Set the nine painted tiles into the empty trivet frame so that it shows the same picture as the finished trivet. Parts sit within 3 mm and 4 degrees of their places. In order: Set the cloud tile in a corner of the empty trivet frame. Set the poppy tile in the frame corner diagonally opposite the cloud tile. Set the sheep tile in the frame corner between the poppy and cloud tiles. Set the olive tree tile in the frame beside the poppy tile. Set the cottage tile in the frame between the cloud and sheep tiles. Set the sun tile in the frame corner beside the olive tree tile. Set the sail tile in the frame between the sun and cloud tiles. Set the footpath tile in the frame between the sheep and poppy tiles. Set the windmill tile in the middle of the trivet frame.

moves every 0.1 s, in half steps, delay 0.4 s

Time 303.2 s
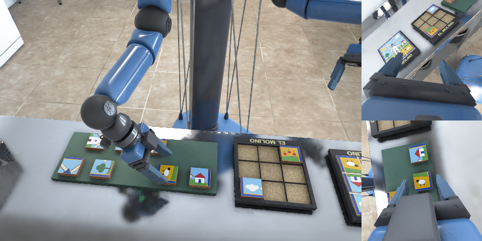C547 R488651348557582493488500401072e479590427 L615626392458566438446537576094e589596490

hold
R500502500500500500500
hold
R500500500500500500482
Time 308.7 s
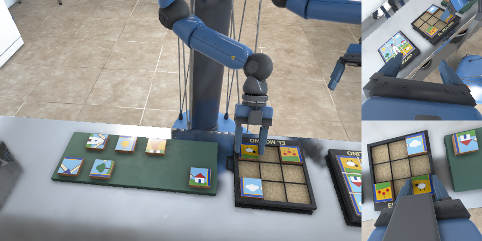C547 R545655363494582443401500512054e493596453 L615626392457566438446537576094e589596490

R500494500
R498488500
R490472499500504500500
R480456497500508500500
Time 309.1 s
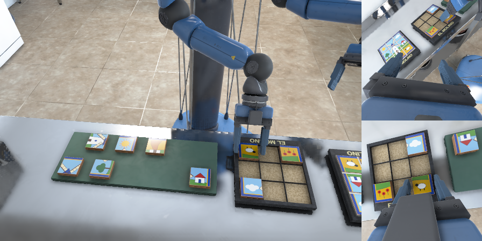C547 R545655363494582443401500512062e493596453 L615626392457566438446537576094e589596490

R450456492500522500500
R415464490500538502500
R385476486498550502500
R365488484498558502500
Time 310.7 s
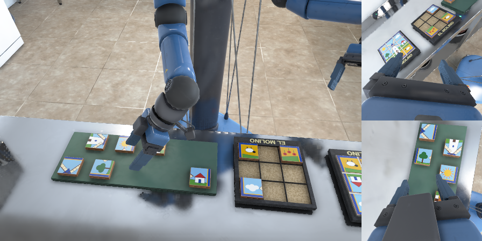C547 R465646355442581486477500597072e491595443 L615626392457566438446537576094e589596490

R482502499
R494500500500502500500
hold
hold
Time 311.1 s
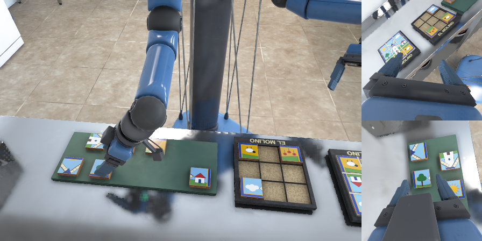C547 R445650354440580506509500600072e487592430 L615626392458566438446537576094e589596490

hold
R494506500
R488514499
R488518499
R490520501498502500500
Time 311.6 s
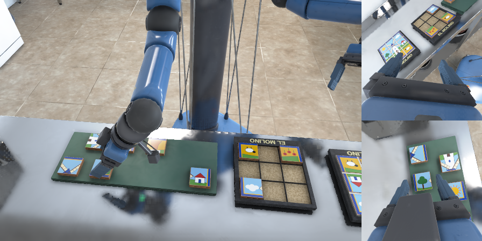C547 R443650354440580507511500599072e486591428 L615626392457566438446537576094e589596490

R492518501
R496514500500500500494
hold
R500502500
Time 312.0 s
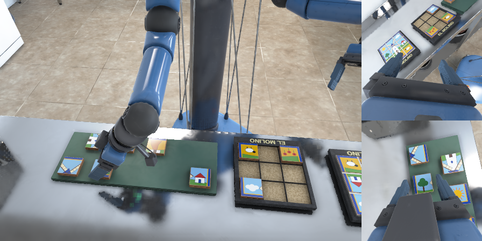C547 R441653354440580507511499599072e486591427 L615626392457566438446537576094e589596490

R500502500
R500502500500500500480
hold
hold
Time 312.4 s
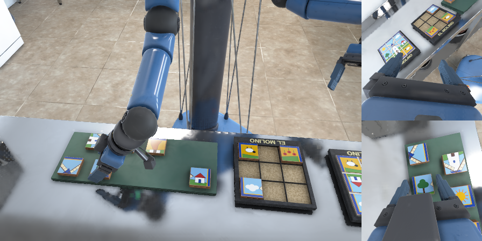C547 R440656354440580507512500599072e485591427 L615626392458566438446537576094e589596490

hold
R500498500500500500493
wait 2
R500492502
R502482502
R508464501500498500500
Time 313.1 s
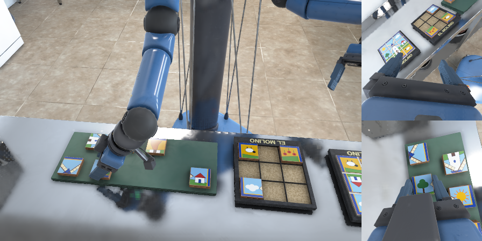C547 R440656353440580507512500599054e485590427 L615626392458566438446537576094e589596490

R520450497500492500500
R548452496500482500500
R581464494500472502500
R605478492500464502500
R619490491500458500500
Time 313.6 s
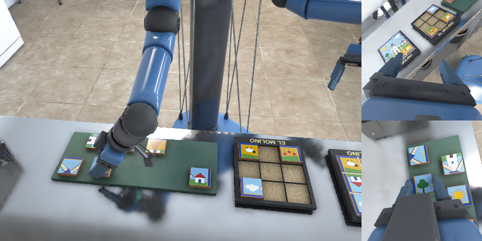C547 R441652354440580507511500599054e486591428 L615626392458566438446537576094e589596490

R625498491500456500500
R627500489500456500500
R629500489500456498500
R629502489500456498500
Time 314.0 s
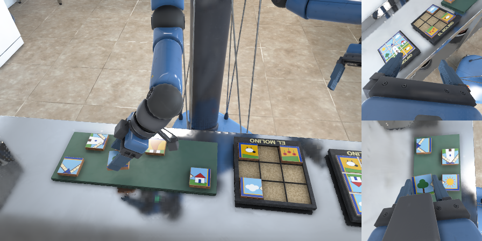C547 R457644352440580494491500600054e490593435 L615626392458566438446537576094e589596490

R629502489500456500500
R631500490500454500500
R631500490500454498500
R631502490502456498500
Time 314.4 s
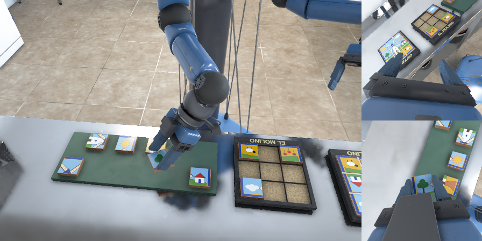C547 R485643350445580475459500591054e494594441 L615626392458566438446537576094e589596490

R633504492502456498500
R635506490500454498500
R633512492500454498500
R631516493500456500500
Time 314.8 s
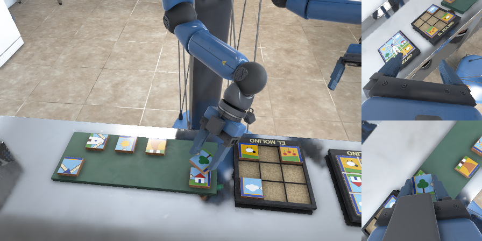C547 R514643348456579458430500572054e499594442 L615626392458566438446537576094e589596490

R623518493500458500500
R611518494500462498500
R588516496500470498500
R564512497500478498500
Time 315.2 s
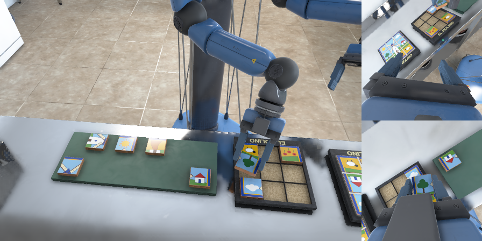C547 R539644346471580447412500548054e506592438 L615626392458566438446537576094e589596490

R538508497500486498500
R518504499
R506502500500498500500
hold
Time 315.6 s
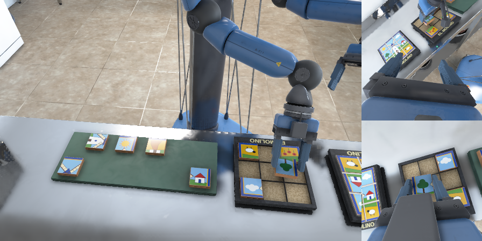C547 R567649345488580441402499519054e515589434 L615626392458566438446537576094e589596490

hold
R500498500
hold
hold
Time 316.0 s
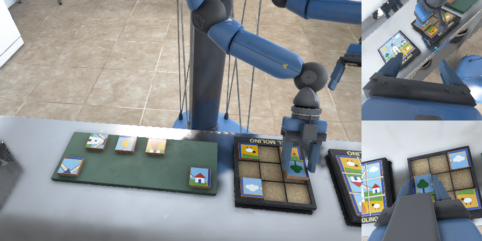C547 R572650345493580440401500512054e518588432 L615626392458566438446537576094e589596490

R500506500
R500512502500498500500
R500516502
R500516502
R500512500
R500510500
R500506500
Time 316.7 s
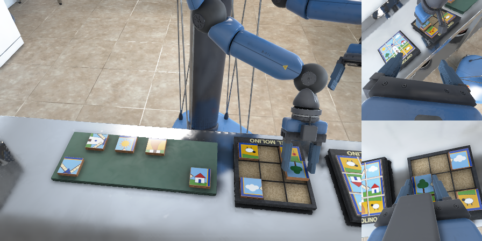C547 R572651345493580440401500512054e518588432 L615626392457566438446537576094e589596490

R500504500
hold
hold
hold
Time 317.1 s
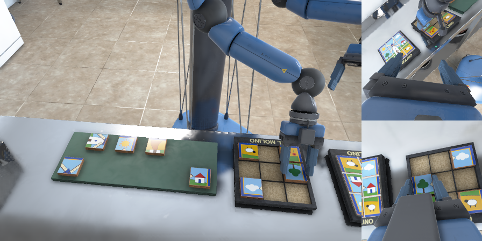C547 R572654345493580440401500511054e518587432 L615626392458566438446537576094e589596490

R500498500
R500494500
R498488500
R498486500
R500488500
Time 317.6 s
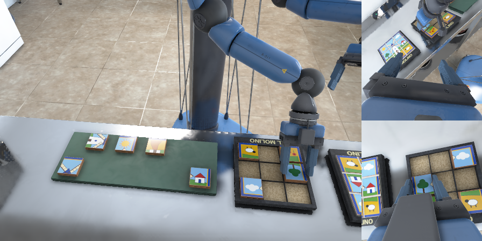C547 R572655345493580440401500511054e519587432 L615626392457566438446537576094e589596490

hold
hold
R500498500
hold
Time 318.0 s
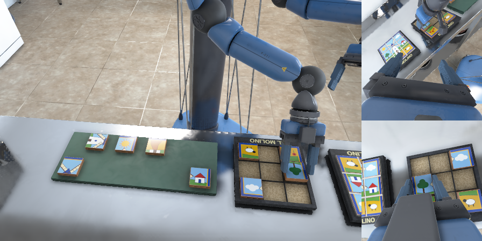C547 R572653345493580440401500511054e518588432 L615626392457566438446537576094e589596490

R500498500
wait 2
R500502500
R500506500
R500510500
R500510502
R500508502
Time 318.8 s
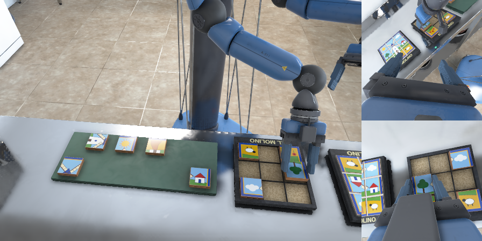C547 R572652345493580440401500511054e518588432 L615626392457566438446537576094e589596490

R500506500
R500504500
hold
hold
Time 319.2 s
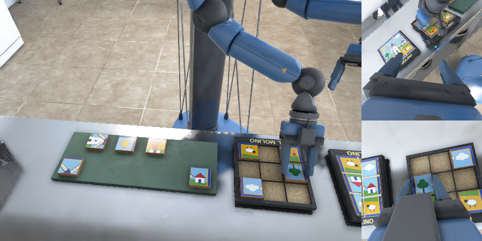C547 R572654345493580440401500511054e518587432 L615626392457566438446537576094e589596490

R498504500500502500510
R498504500500502500508
hold
hold
R500498498500500500508
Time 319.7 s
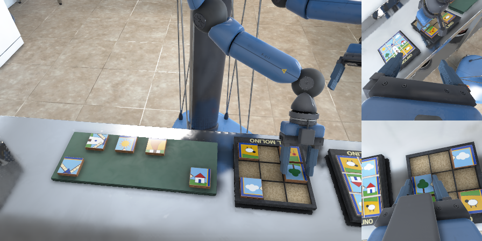C547 R572655345493580440401500511054e519587432 L615626392458566438446537576094e589596490

R500492500
R500482502
R492468501502500500500
R480456501506500498500
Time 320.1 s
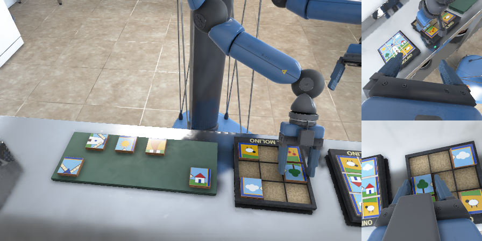C547 R572655345493580440401500512064e519587431 L615626392457566438446537576094e589596490

R450458498514500497500
R418470498524500498500
R394484498532500496500
R380498499534500496500
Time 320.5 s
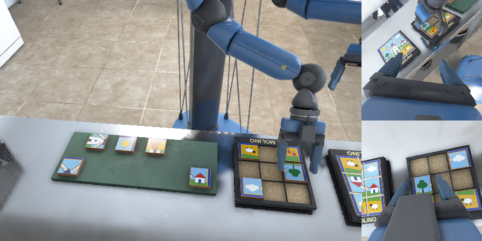C547 R571650345493580441401500512072e517588432 L615626392457566438446537576094e589596490

R374512501536500497500
R376520501538500497500
R382522501536502497500
R390522500532502496500
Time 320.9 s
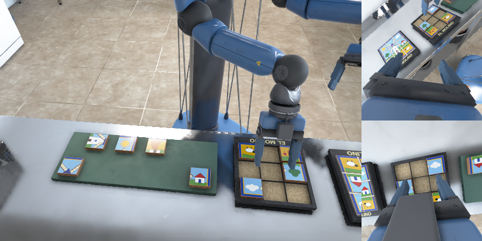C547 R552644345495591458401501512072e508591434 L615626392457566438446537576094e589596490

R406520501528500498500
R426516501522500500500
R450510500514500499500
R470504502508500501500
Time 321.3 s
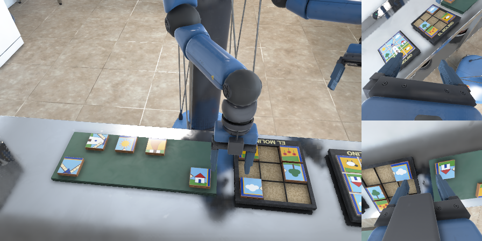C547 R525649345499599484401501512072e500591431 L615626392457566438446537576094e589596490

R488500501
R498500500
R500500500
hold
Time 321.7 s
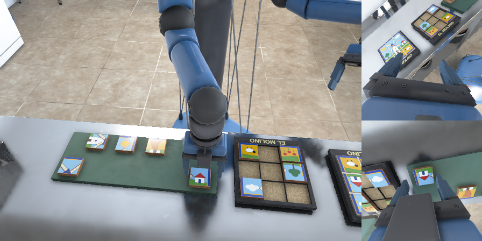C547 R511652345501600499401501512072e496590425 L615626392458566438446537576094e589596490

hold
R500508500
R500516502
R500518502
R500520502
R500518500
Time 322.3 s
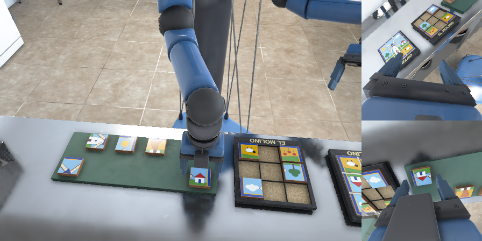C547 R510652345500600500401500512072e495590424 L615626392457566438446537576094e589596490

R500514500500500500494
R500508500
R500504500
hold
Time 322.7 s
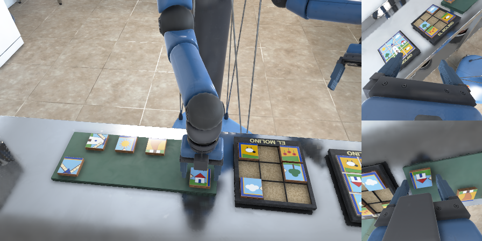C547 R510656346500600500401500512072e495589424 L615626392457566438446537576094e589596490

hold
R500498502500500500482
hold
R500500500
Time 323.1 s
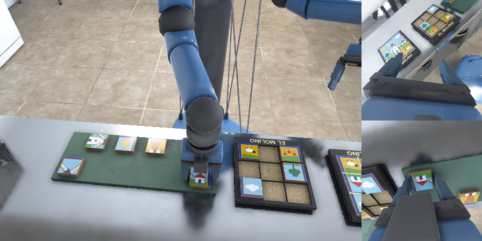C547 R510658346500600500401500512066e495589424 L615626392458566438446537576094e589596490

hold
R500500500500500500492
hold
hold
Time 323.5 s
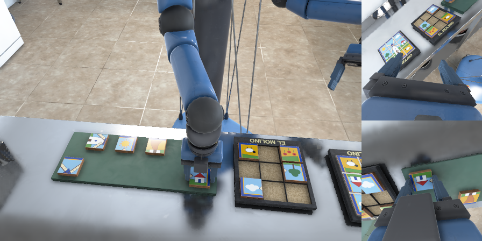C547 R510658346500600500401500512055e495589424 L615626392457566438446537576094e589596490

R500492500
R500480500
R502462500500496500500
R504448502502488500500
R512450503502472500500
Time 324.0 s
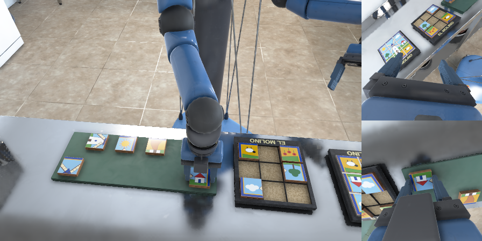C547 R510658346500600500401500512054e495589424 L615626392457566438446537576094e589596490

R518460503500454500500
R522476504500438500500
R526490504500430500500
R528496504500428500500
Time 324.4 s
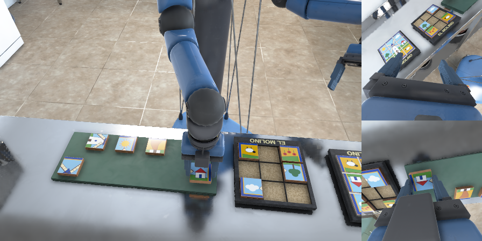C547 R510651346500600500400500508054e495590425 L615626392457566438446537576094e589596490

R528498504500428500500
R528500504500428500500
R528500504500428498500
R526500506500428498500
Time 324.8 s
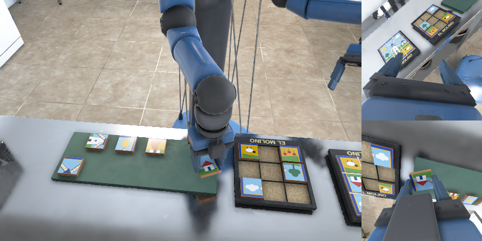C547 R515645347500600500406500465054e497589425 L615626392457566438446537576094e589596490

R526498506500426500500
R528498506500426500500
R528500504500426500500
R528500504500428500500
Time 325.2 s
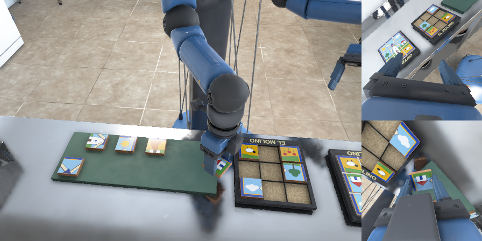C547 R520645347500600500434500425054e499589424 L615626392458566438446537576094e589596490

R526498504500428500500
R526498504500426500500
R526500506500426500500
R528502506500428500500
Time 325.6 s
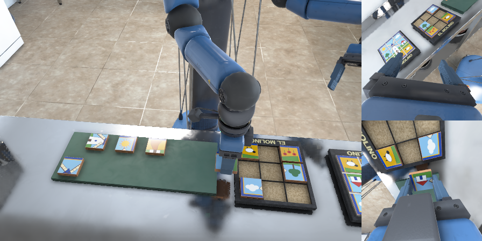C547 R527645349500600500491500400054e501589424 L615626392458566438446537576094e589596490

R528506506500428500500
R526512504500428498500
R526516504500428498500
R524520504500434500500
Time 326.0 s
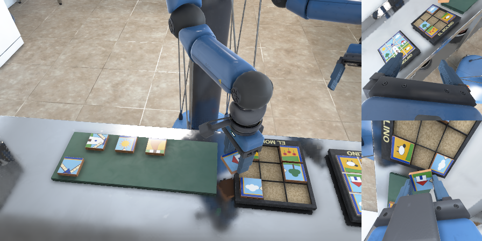C547 R533645349500600500546500411054e503588424 L615626392458566438446537576094e589596490

R522520504498440500500
R518516503498452500500
R514510503500466500500
R508506503500478500500
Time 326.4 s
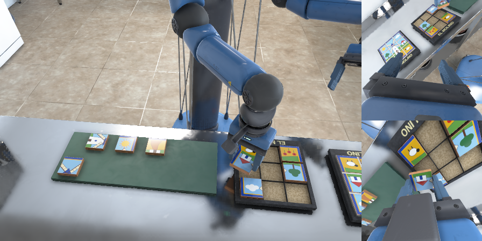C547 R539648351500600501586500448054e505588423 L615626392458566438446537576094e589596490

R504504502500488500500
hold
hold
hold
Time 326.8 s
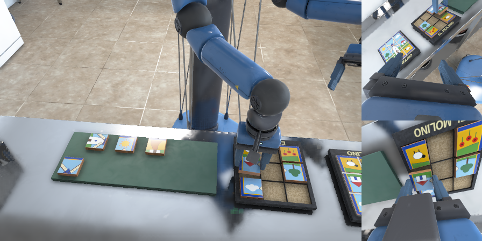C547 R543651351500600500599500483054e507587422 L615626392458566438446537576094e589596490

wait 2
R500506500
R500512500
R500514498
R500516500
R500514500
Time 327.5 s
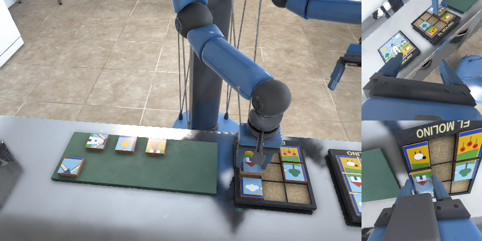C547 R543652351500600500599500488054e507587422 L615626392457566438446537576094e589596490

R500510500
R500504500
R500502500
hold
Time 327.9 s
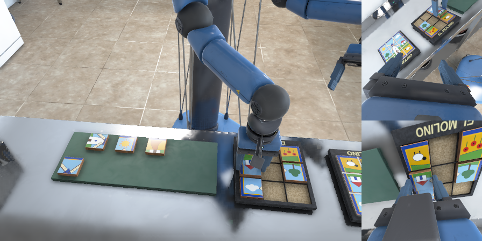C547 R543655351500600500599500488054e507587422 L615626392458566438446537576094e589596490

hold
R500502500500500500510
R500502500500500500508
hold
hold
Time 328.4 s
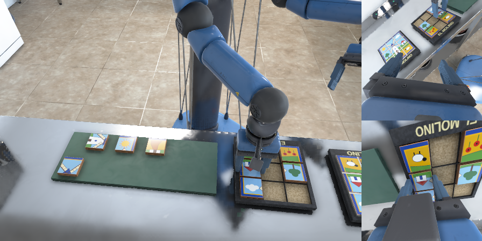C547 R543657351500600500599500488054e508587422 L615626392458566438446537576094e589596490

hold
hold
R500494502500500500510
R500488502
R496474502500502500500
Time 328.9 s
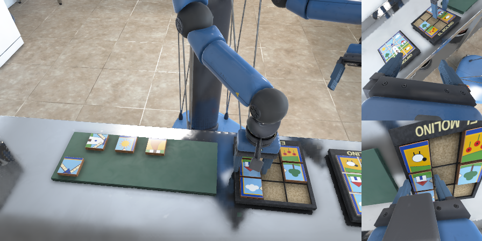C547 R543657351500600500599500488063e508587422 L615626392457566438446537576094e589596490

R490458503500506498500
R467452510500518494500
R437458517499532488500
R406472525501546482500
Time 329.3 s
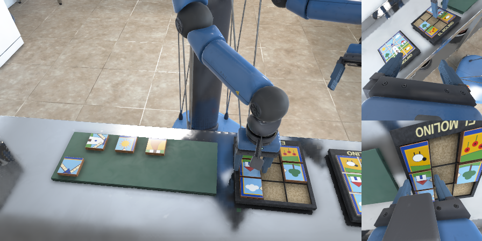C547 R543655351500600500599500488062e507587422 L615626392457566438446537576094e589596490

R387486532504556478500
R379494533506562476500
R377498533510562475500
R377500533512562475500
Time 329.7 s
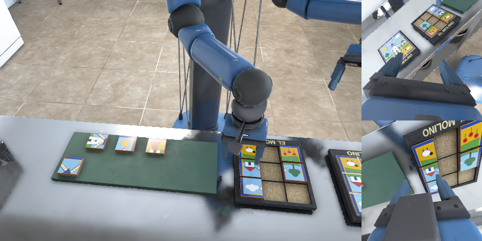C547 R534646354507600499595493470072e502590427 L615626392457566438446537576094e589596490

R379502533516560477500
R377506533518560477500
R377510533520560475500
R379516533522556476500
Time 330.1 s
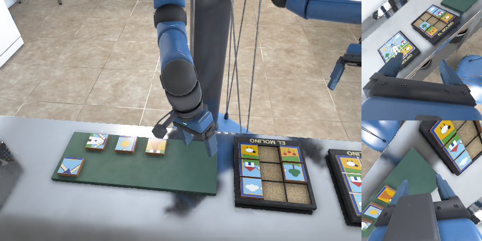C547 R507644361525597497569480431072e491594441 L615626392457566438446537576094e589596490

R386518530524552476500
R400518527524546478500
R416514522521536484500
R439510516515526489500
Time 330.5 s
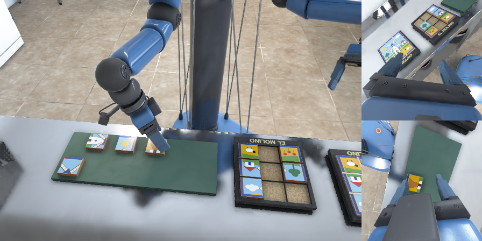C547 R480646369542591495527482405072e486595446 L615626392457566438446537576094e589596490

R461506511511516493500
R479504507506508496500
R492502501
hold
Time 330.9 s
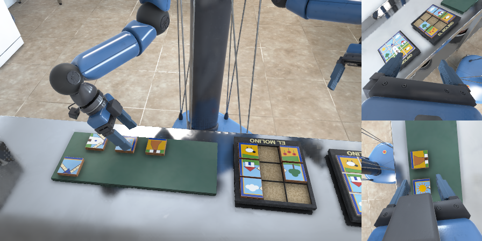C547 R462649374553585494496495400072e478594442 L615626392457566438446537576094e589596490

hold
hold
hold
R506506498
